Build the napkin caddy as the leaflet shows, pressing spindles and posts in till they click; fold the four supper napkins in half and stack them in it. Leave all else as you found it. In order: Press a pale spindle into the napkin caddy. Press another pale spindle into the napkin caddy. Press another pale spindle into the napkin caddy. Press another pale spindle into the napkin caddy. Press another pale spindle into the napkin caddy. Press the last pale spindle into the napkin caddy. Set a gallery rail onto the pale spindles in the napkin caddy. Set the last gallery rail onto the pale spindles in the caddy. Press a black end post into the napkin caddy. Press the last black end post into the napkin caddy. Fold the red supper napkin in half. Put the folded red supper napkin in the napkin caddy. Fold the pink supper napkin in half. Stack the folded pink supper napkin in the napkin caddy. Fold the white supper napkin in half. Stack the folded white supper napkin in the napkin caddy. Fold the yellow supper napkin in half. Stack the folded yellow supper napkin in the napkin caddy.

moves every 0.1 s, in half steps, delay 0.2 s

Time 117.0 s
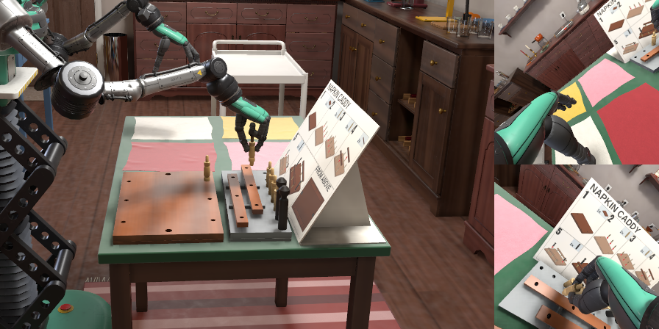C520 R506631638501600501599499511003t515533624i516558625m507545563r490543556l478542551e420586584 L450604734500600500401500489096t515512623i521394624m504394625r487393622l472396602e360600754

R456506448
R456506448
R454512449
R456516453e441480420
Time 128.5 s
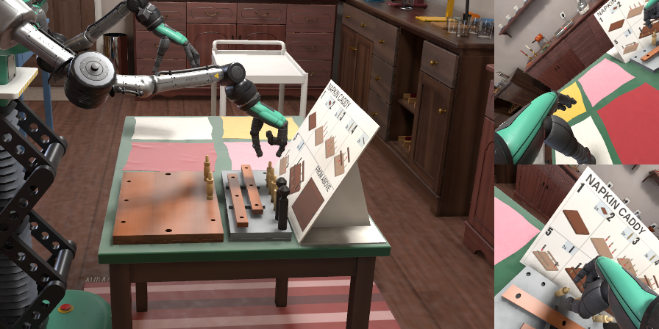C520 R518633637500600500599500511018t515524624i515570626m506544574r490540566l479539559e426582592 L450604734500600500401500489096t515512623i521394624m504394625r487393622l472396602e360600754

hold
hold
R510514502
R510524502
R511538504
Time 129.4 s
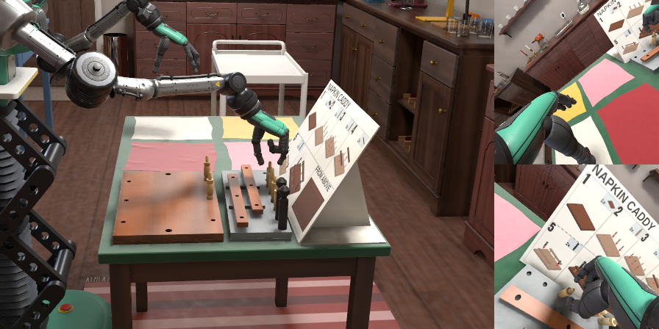C520 R518640637500600500599500511018t515524624i515570626m506544574r490540566l479539559e425584594 L450604734500600500401500489096t515512623i521394624m504394625r487393622l472396602e360600754

R510526502
R510516502
hold
hold
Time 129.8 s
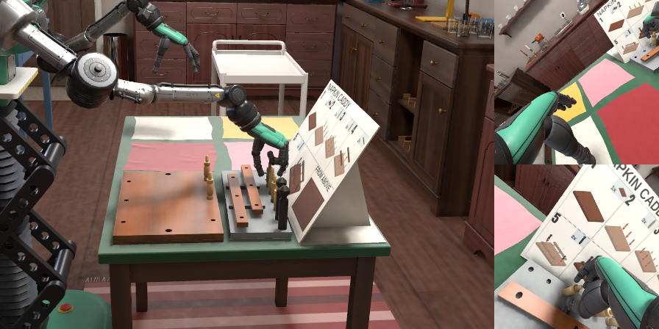C520 R518647637500600500599500511018t515524624i515570626m506544574r490540566l479539559e425584597 L450604734500600500401500489096t515512623i521394624m504394625r487393622l472396602e360600754

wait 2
R510508502
hold
R510506502
R510506502
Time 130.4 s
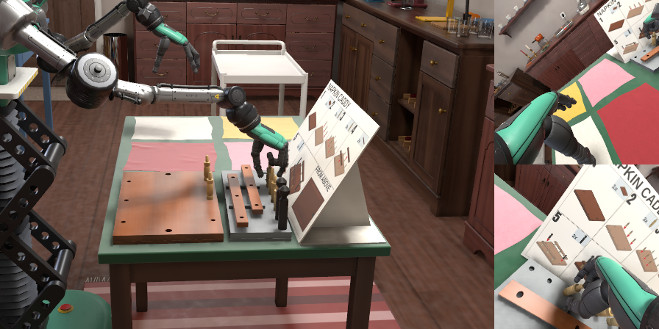C520 R518647637500600500599500511018t515524624i515570626m506544574r490540566l479539559e425584597 L450604734500600500401500489096t515512623i521394624m504394625r487393622l472396602e360600754

hold
Rt500503500i500496500
Rt500505500i500494500
Ri500493500
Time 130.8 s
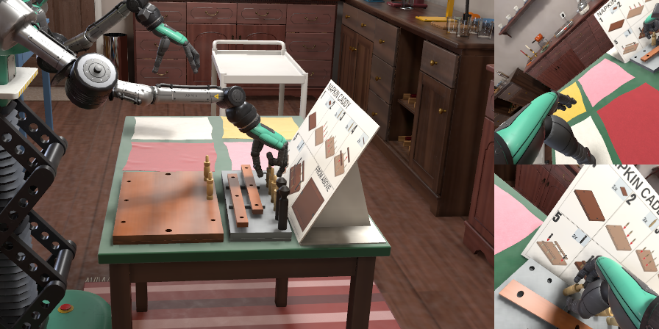C520 R518647637500600500599500511017t515524624i515570626m506544574r490540566l479539559e425585597 L450604734500600500401500489096t515512623i521394624m504394625r487393622l472396602e360600754

Rt500504500i500493500
Rt501504500i501493500
Rt500504500i501493500
Rt500504500i501493500
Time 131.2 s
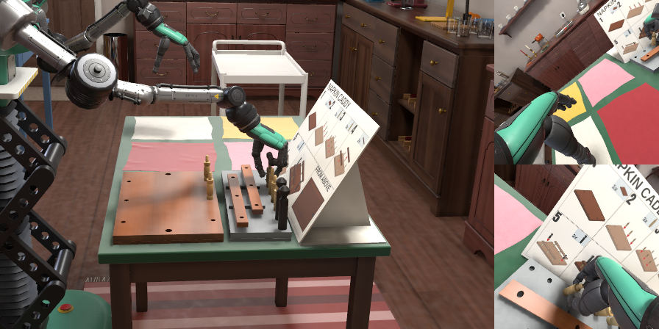C520 R518647637500600500599500511007t515530624i515561626m506544574r490540566l479539559e425585597 L450604734500600500401500489096t515512623i521394624m504394625r487393622l472396602e360600754

Rt500503499i501495498
Rt501510497i502488495m500500498r500500498l500500498
Rt502518494i503482492m500500497r500500497
Rt502521493i503481492m500500497l501500497
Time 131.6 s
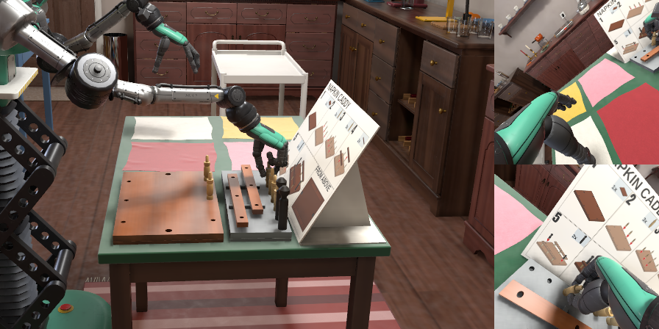C520 R518647637500600500599500511005t515531624i516557626m506544574r490540565l479539559e425585597 L450604734500600500401500489096t515512623i521394624m504394625r487393622l472396602e360600754

Rt502518494i503484494m500500497r500500497l501501497
Rt501511497i502490497m500500497r500500497
Rt501509498i501491498m500500497r500500497l500501498
Ri501491497m500500497r500500497l500500498
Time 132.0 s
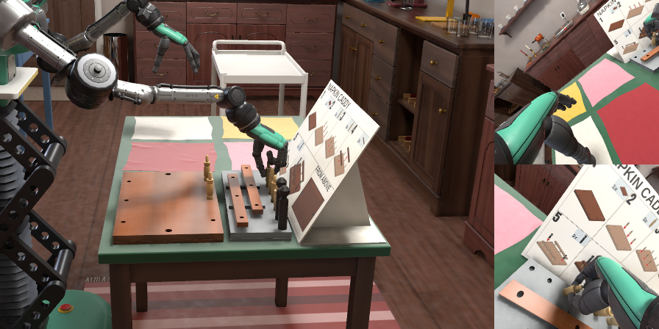C520 R518647637500600500599500511004t515532624i516557626m506544570r490540561l479540555e425585597 L450604734500600500401500489096t515512623i521394624m504394625r487393622l472396602e360600754

Rm500500497l500500498
Rm500500497r500501497l500501498
hold
Rm500500497l500501498
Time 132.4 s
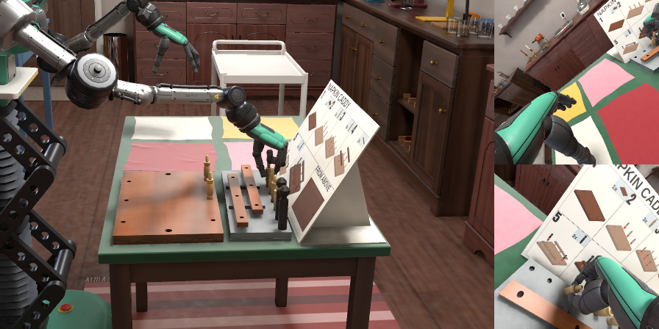C520 R518647637500600500599500511004t515531624i516557626m506544566r490541558l478541552e425585597 L450604734500600500401500489096t515512623i521394624m504394625r487393622l472396602e360600754

hold
Rm500501498r500501499l500501499
Re486510460
R510502502
R510496502r499502499
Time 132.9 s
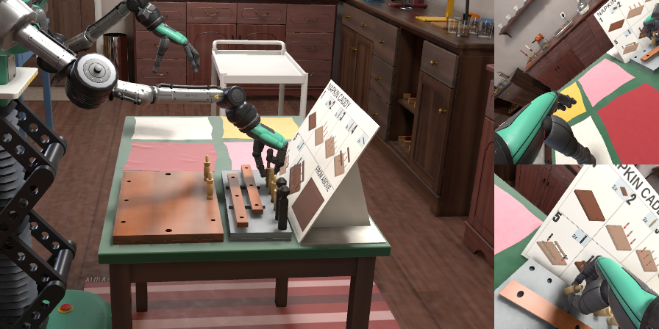C520 R518647637500600500599500511004t515531624i516557626m507545563r490541557l478542551e425585597 L450604734500600500401500489096t515512623i521394624m504394625r487393622l472396602e360600754

R512488501
R512482501503500501500
R510478502
R509482500
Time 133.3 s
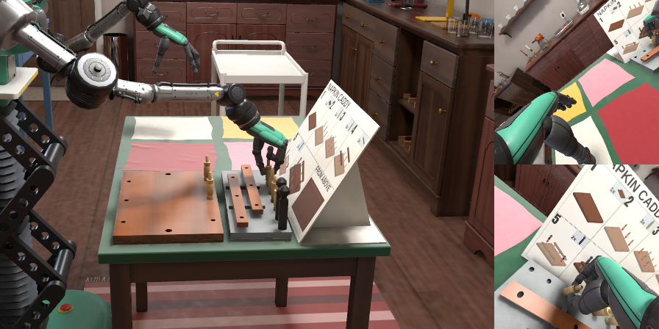C520 R518644638500600500599500511005t515531624i516557626m507545563r490543556l478542551e425584595 L450604734500600500401500489096t515512623i521394624m504394625r487393622l472396602e360600754

R510488502
R510494502
hold
hold
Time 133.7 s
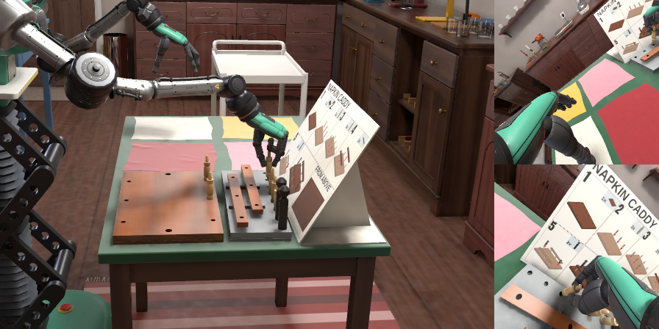C520 R518639638500600501599500511005t515531624i516557626m507545563r489543556l478542551e425583593 L450604734500600500401500489096t515512623i521394624m504394625r487393622l472396602e360600754

hold
R509494500
R505480497
R498470487498500501500
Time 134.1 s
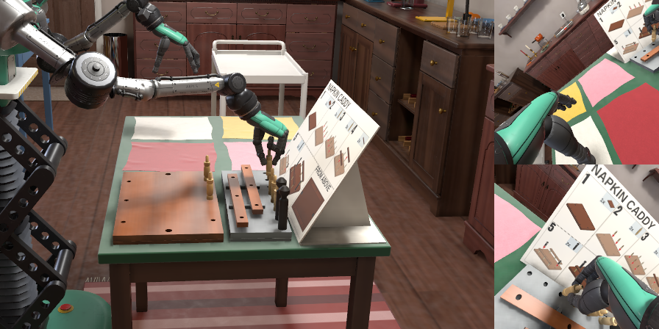C520 R518639637500600501599500511005t515531624i516557626m507545563r489543556l478542551e425583593 L450604734500600500401500489096t515512623i521394624m504394625r487393622l472396602e360600754

R486470473
R476482454t502511497i501490497
R470498441t502513496i502488496
R468506433t502515495i502486495
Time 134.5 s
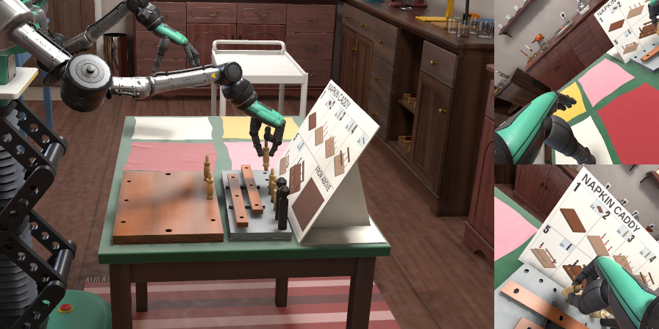C520 R515631633500600500599500511005t515531624i516557626m507545563r489543556l478542551e424583587 L450604734500600500401500489096t515512623i521394624m504394625r487393622l472396602e360600754

R468506433t502516495i503484494e445500405
R468506433t502517494i503482493e444492407
R467506434t503519493i504480491
R467504434
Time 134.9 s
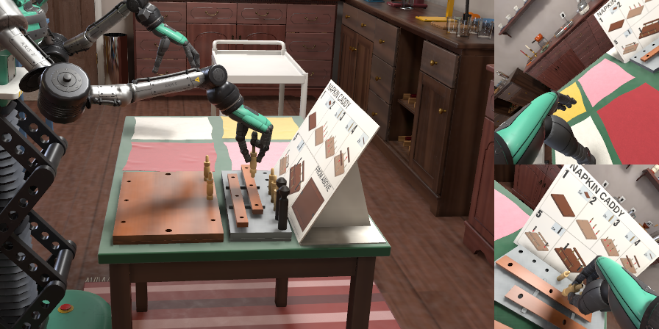C520 R507631619501600500599500511004t515532624i516557626m507545563r489543556l478542551e416585573 L450604734500600500401500489096t515512623i521394624m504394625r487393622l472396602e360600754

R468504433
R467506431i498480491
R467506431
R467510434t508515495i496483492
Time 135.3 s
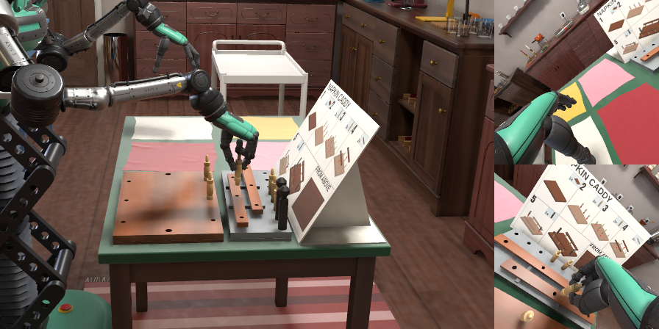C520 R497631602500600500599500511001t512534623i523556626m507545563r489543556l478542551e405582556 L450604734500600500401500489096t515512623i521394624m504394625r487393622l472396602e360600754

R467516438t509513496i495484493
R471524447t508507499i496491497m500500499
R477530458t506509498i500492498
R485528470t501509498
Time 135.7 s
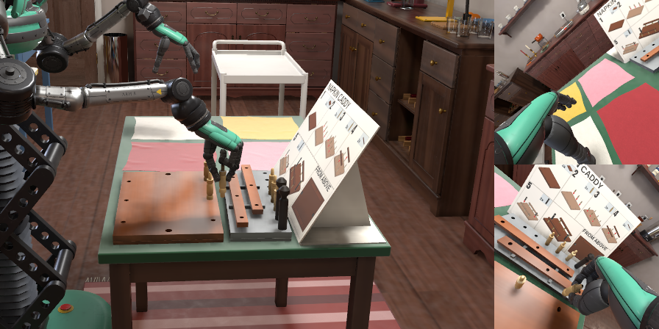C520 R490633591500600500599500512004t516532624i516557625m507545563r489543556l478542551e398578548 L450604734500600500401500489096t515512623i521394624m504394625r487393622l472396602e360600754

R493520481
R499512489
hold
Rt498508498
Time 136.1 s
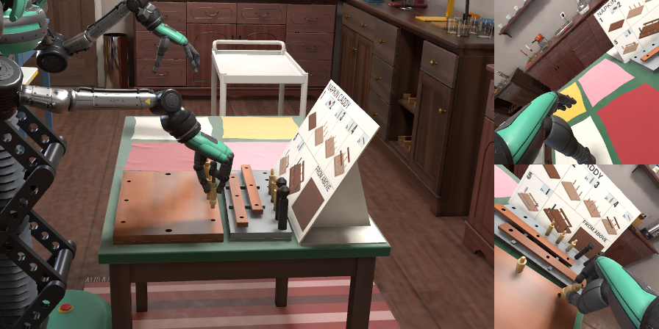C520 R486637586500600500599500512004t519532624i516558626m507545562r489543556l478542551e393576544 L450604734500600500401500489096t515512623i521394624m504394625r487393622l472396602e360600754

R507504496
R507504496500502500500
hold
hold
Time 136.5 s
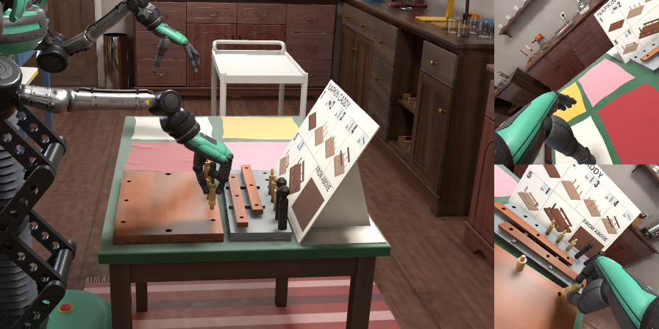C520 R485637585500600500599500512004t517532624i516558626m507545562r489543556l478542551e392576544 L450604734500600500401500489096t515512623i521394624m504394625r487393622l472396602e360600754

hold
hold
R507506496
R509506495
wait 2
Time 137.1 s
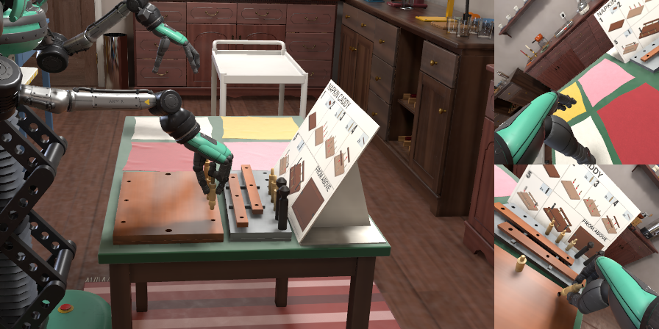C520 R486638585500600500599500511004t517532624i516558626m507545562r489543556l478542551e392576544 L450604734500600500401500489096t515512623i521394624m504394625r487393622l472396602e360600754

Rt499508497
Ri502490496
R504506496
R506510495
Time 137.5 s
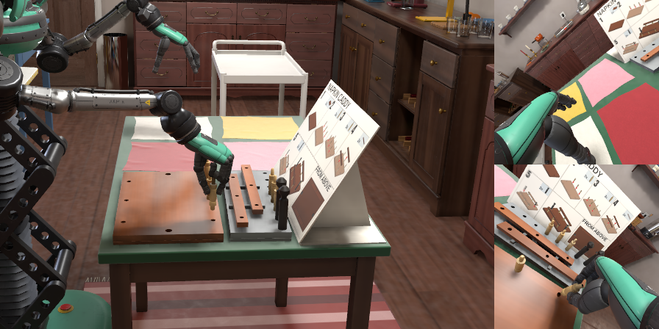C520 R486637585500600500599500511004t517532624i516558626m507545562r489543556l478542551e393576544 L450604734500600500401500489096t515512623i521394624m504394625r487393622l472396602e360600754

R508516494
R508520494
R506520495
R506516495
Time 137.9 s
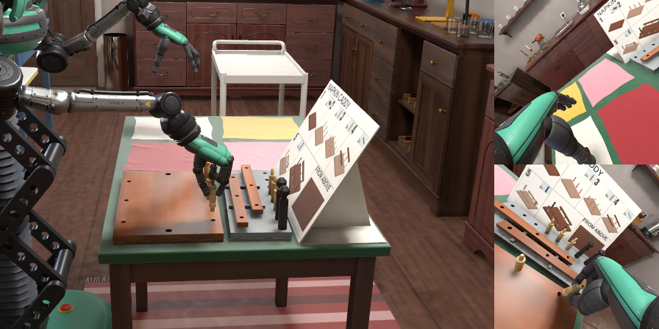C520 R486639585500600500599500511005t515531624i516557625m507545562r489543556l478542551e392577545 L450604734500600500401500489096t515512623i521394624m504394625r487393622l472396602e360600754

R506512495
hold
hold
hold
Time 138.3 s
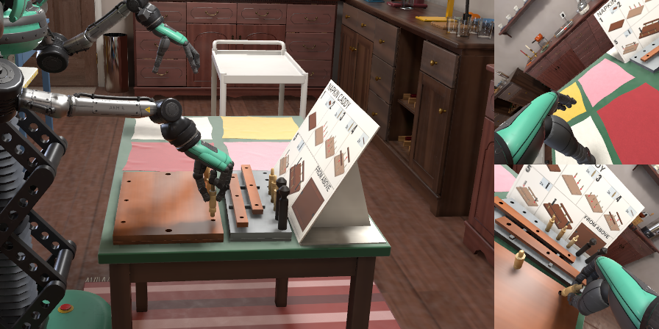C520 R486641584500600500599500511005t515531624i516557625m507545562r489543556l478542551e392577545 L450604734500600500401500489096t515512623i521394624m504394625r487393622l472396602e360600754

R507506496
R507508496t501510498i501492498
R507510496
R505512497
R505512497
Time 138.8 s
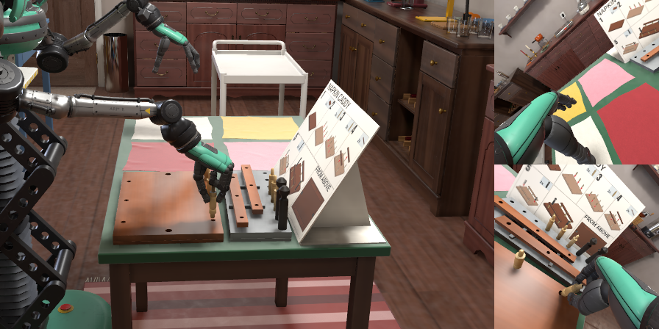C520 R486642584500600500599500511004t516532624i516558626m507545562r489543556l478542551e392578545 L450604734500600500401500489096t515512623i521394624m504394625r487393622l472396602e360600754

R505512497t501508498i501490497
R507510496
R505510497
R505512497
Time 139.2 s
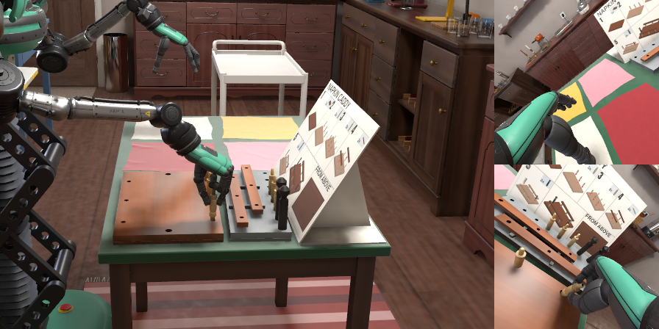C520 R486644584500600500599500511004t516532624i516558626m507545562r489543556l478542551e392578546 L450604734500600500401500489096t515512623i521394624m504394625r487393622l472396602e360600754

R505512497t501509497i502489496m500500501
Rt501511496i502487495
R504512496t501514496i502486495
R504512496t502516495i503485494
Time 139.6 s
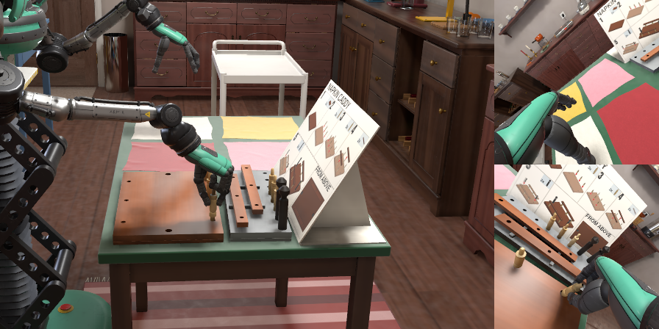C520 R486644585500600500599500511004t516532624i516557626m507545562r489543556l478542551e392578546 L450604734500600500401500489096t515512623i521394624m504394625r487393622l472396602e360600754

R504512496t502518494i503483493
Rt502520493i504481492
R505514497
Ri501481492
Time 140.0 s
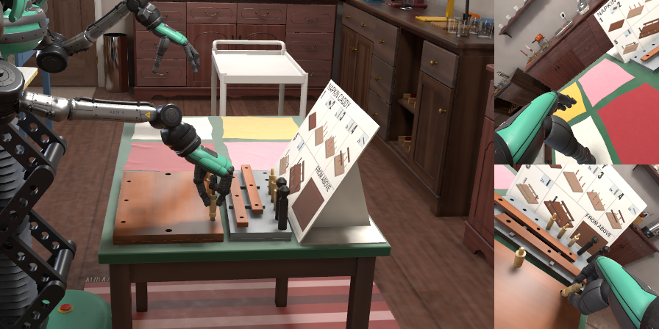C520 R486644584500600500599500511003t516532624i516556625m507545563r489543556l478542551e392578546 L450604734500600500401500489096t515512623i521394624m504394625r487393622l472396602e360600754

Rt505518494i496481491
hold
Rt510518494i502481492
hold
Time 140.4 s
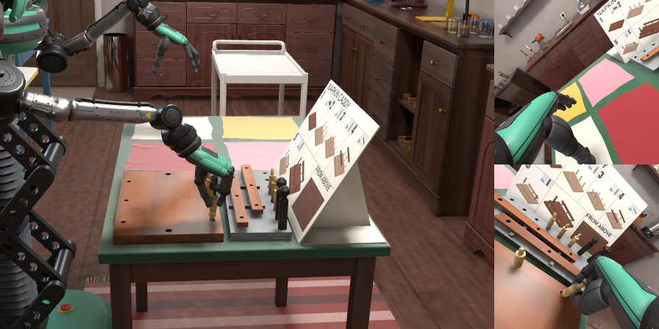C520 R486644585500600500599500511002t512533623i516556625m507545563r489543556l478542551e393579546 L450604734500600500401500489096t515512623i521394624m504394625r487393622l472396602e360600754

hold
R505504497
R505500497
R505494497t502519493i503482492
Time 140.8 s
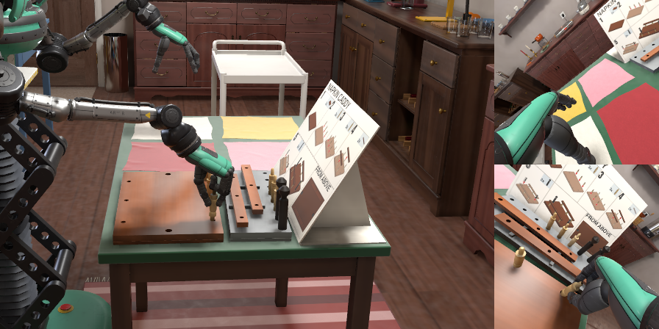C520 R486644584500600500599500511003t517533624i516556625m507545563r489543556l478542551e393579546 L450604734500600500401500489096t515512623i521394624m504394625r487393622l472396602e360600754

R504486496t497510496i502489495
R504488496t497512495i502487494
R507494496t495498502i499502502m500498511r501497510l501497509
Ri497502502
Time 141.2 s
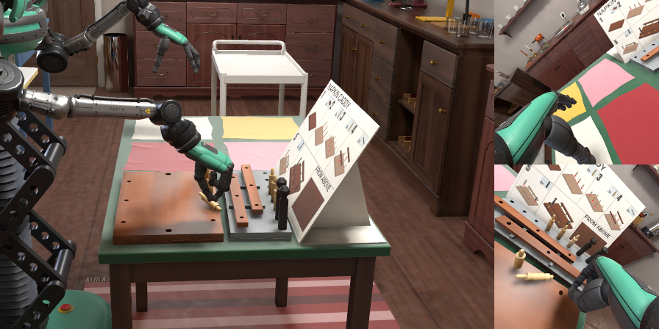C520 R486642584500600500599500511000t519540622i517549623m507545563r489543556l478542551e392578545 L450604734500600500401500489096t515512623i521394624m504394625r487393622l472396602e360600754

Rt497500502i494501501r500498508
R506504499500500500500t499503501
Rt500505500
Rt500503499i500498499
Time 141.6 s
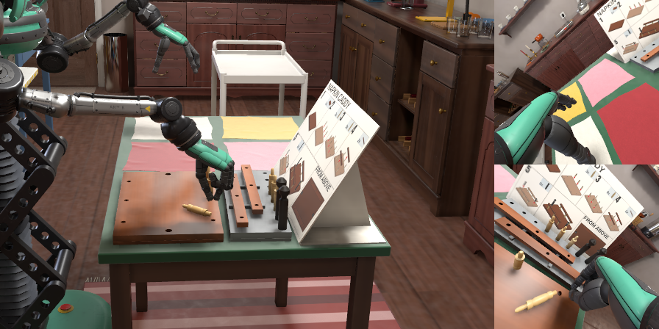C520 R486641585500600500599500511000t515538625i517552625m507543574r490540566l479539559e392577545 L450604734500600500401500489096t515512623i521394624m504394625r487393622l472396602e360600754

Rt501507498i501492498m500500498r500500498l500500498
Rt501505498i501494498m500500497r500500497
Rm500500497r500500497l501500497
Rm500500497r500501498 L504502500
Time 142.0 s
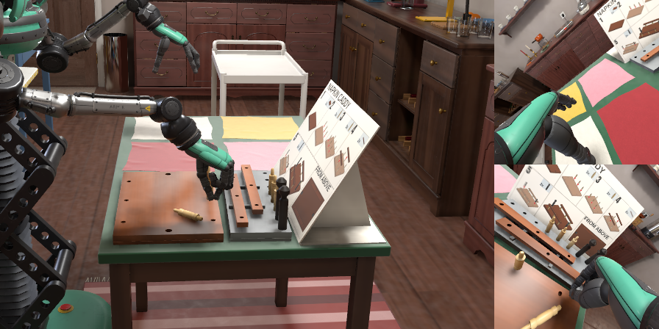C520 R486641585500600500599500512000t515540624i517551625m507543573r490540565l478539559e392577545 L450604734500600500401500489096t515512623i521394624m504394625r487393622l472396602e360600754

Rr500501498l500501498
Rt500504499i501496499m500501498
hold
Rm500500499 L504504500
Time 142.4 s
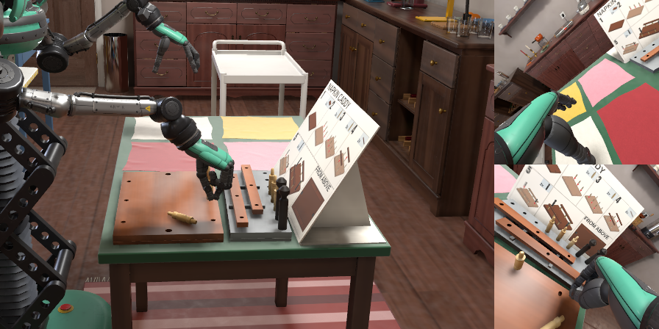C520 R486641585500600500599500512000t515540624i517551625m507543569r490541562l479540556e392577545 L450604734500600500401500489096t515512623i521394624m504394625r487393622l472396602e360600754

hold
Rr500500499
hold
hold
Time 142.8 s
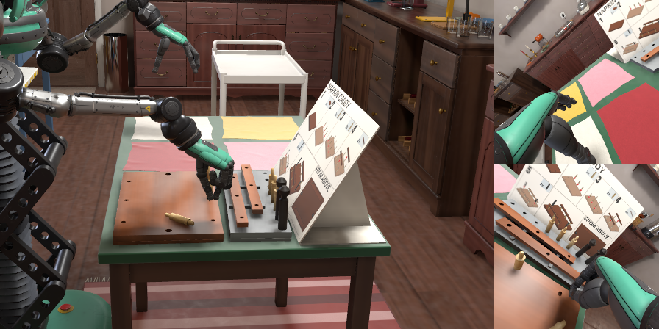C520 R486641585500600500599500512000t515539624i517551625m507544568r490541561l478540555e392577545 L450604734500600500401500489096t515512623i521394624m504394625r487393622l472396602e360600754

R502504499497498499500t500504499
R497502499495494498500t500498499i499503500m500500502r500500501l501500501
R492502497489488496500t500488500i498516502m500500504r500500502l500500502
R489500496485484497500t500482500i498521501m500500506l500500503
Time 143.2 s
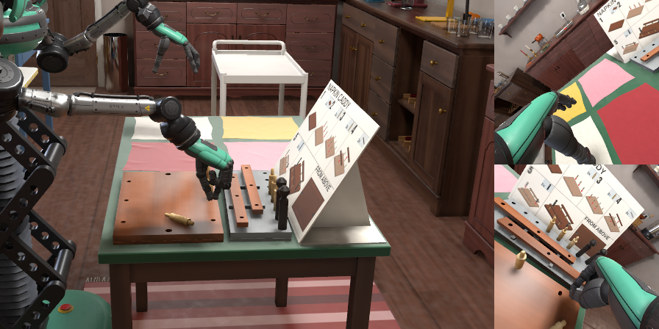C520 R485641585500600499599500513000t515539625i517551625m507544568r490541561l478540555e392577545 L450604734500600500401500489096t515512623i521394624m504394625r487393622l472396602e360600754

R485500497484480495500i499518499r500500502l500500502
R483500497481480494500r500500502
R483500497481478494500r500500502l500500501
R483502497481478494500r500500502
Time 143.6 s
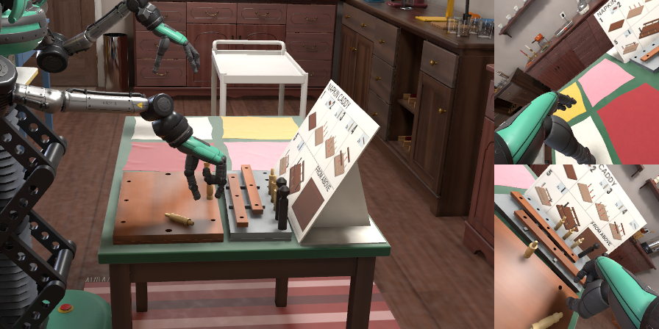C520 R481639584506599486596498528021t515522624i515572625m507544574r490541563l478540558e390574542 L450604734500600500401500489096t515512623i521394624m504394625r487393622l472396602e360600754

R485502497481478494500l500499501
R486504498481480494500i500499500r500500501
R486506498481480494500
R486508498481478494500l501500500
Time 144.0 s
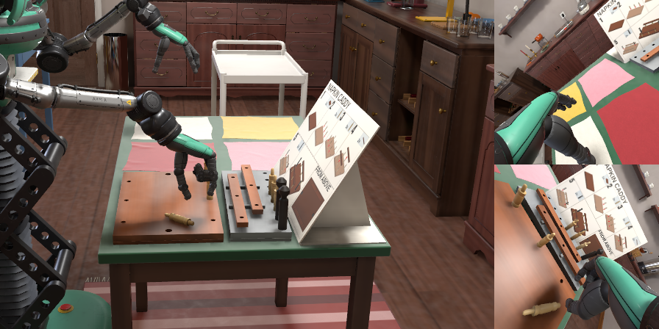C520 R477639584514595474590499544022t515521624i515573625m507544574r490541565l478539559e387570539 L450604734500600500401500489096t515512623i521394624m504394625r487393622l472396602e360600754

R486512498482478491500
R487514497485480488500
R489516496484480486500
R489520496484480486500
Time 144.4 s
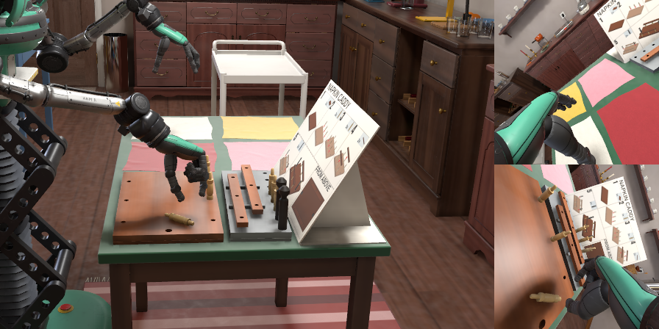C520 R473640584524591466582499557022t515521624i515572625m507544574r490541566l479539559e385568537 L450604734500600500401500489096t515512623i521394624m504394625r487393622l472396602e360600754

R490522498484480486500
R490524498484480486500
R490524498484480486500
R488524499485480488500
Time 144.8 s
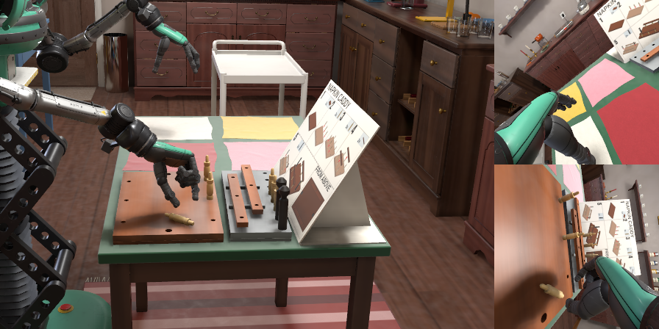C520 R470643583542582460571498570022t515521624i515572625m507544574r490541566l479539559e381566536 L450604734500600500401500489096t515512623i521394624m504394625r487393622l472396602e360600754

R491524500487482488500
R495522498488486490500
R497516499490490494500
R502512499494494496500
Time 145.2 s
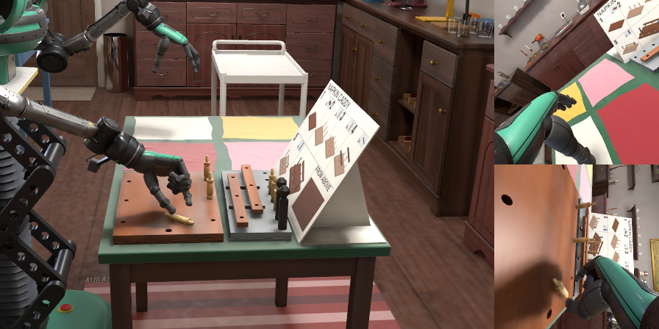C520 R467647583554574459561499579022t515521624i515572625m507544574r490541566l479539559e379567535 L450604734500600500401500489096t515512623i521394624m504394625r487393622l472396602e360600754

R504508500496496497500
hold
hold
hold
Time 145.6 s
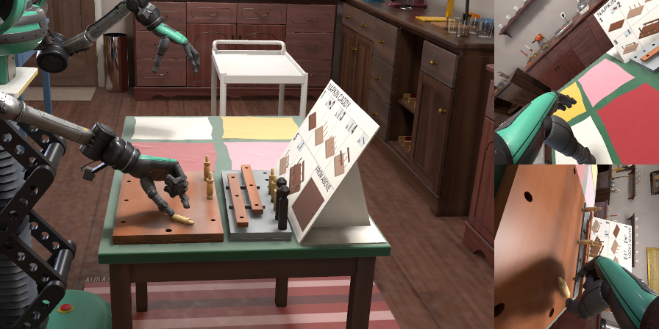C520 R466648583558570459557500582022t515521624i515572625m507544574r490541566l479539559e378567535 L450604734500600500401500489096t515512623i521394624m504394625r487393622l472396602e360600754

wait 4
R505504502
hold
hold
R506506499
hold
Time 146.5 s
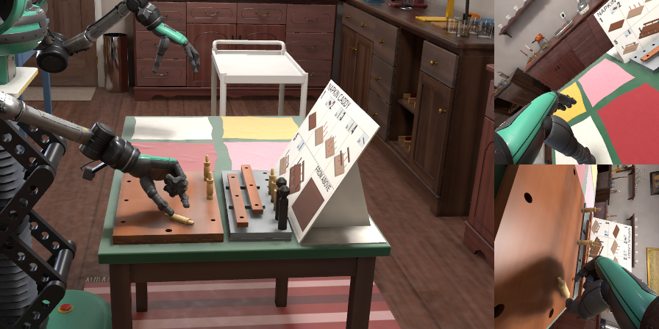C520 R466648583558570459557500582022t515521624i515572625m507544574r490541566l479539559e378567535 L450604734500600500401500489096t515512623i521394624m504394625r487393622l472396602e360600754

R506508499
hold
R504510500
R506514499
R506516499
R506514499
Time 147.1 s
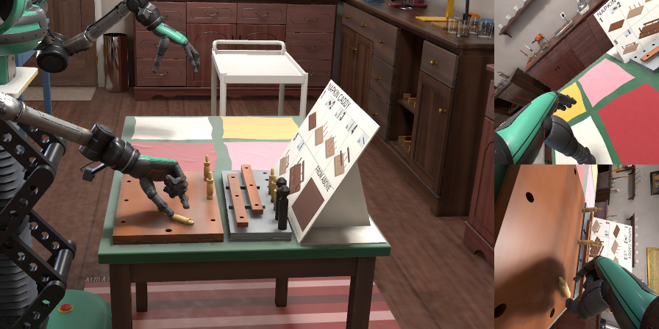C520 R466649583558571459557500582022t515521624i515572625m507544574r490541566l479539559e377568536 L450604734500600500401500489096t515512623i521394624m504394625r487393622l472396602e360600754

R506514499
R506516499
R506516499
R504514500
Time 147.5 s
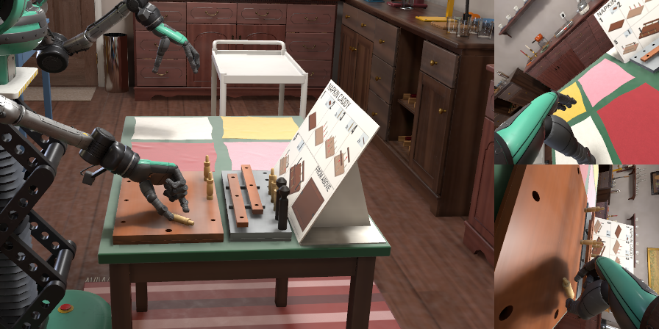C520 R466651583558570459557500582022t515521624i515572625m507544574r490541566l479539559e377570537 L450604734500600500401500489096t515512623i521394624m504394625r487393622l472396602e360600754

R504514500
R506516499501502502500
R506514499
R506506499t501501500
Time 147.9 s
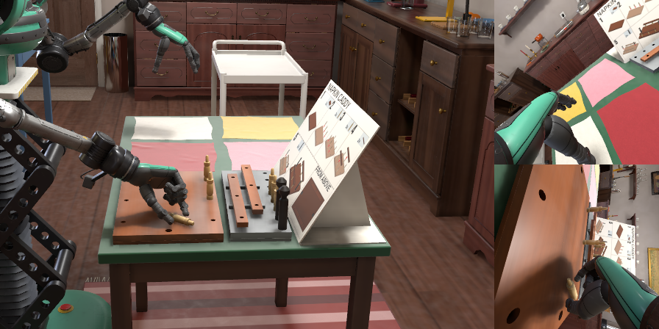C520 R466653583558570459557500582022t515521624i515572625m507544574r490541566l479539559e377571537 L450604734500600500401500489096t515512623i521394624m504394625r487393622l472396602e360600754

R506504499t501504499i500498500
Rt501509499i501493499m500500497r500500498l500500498
Rt501509499i501492499r500500497
R505506502i501493499m500500497l501500497
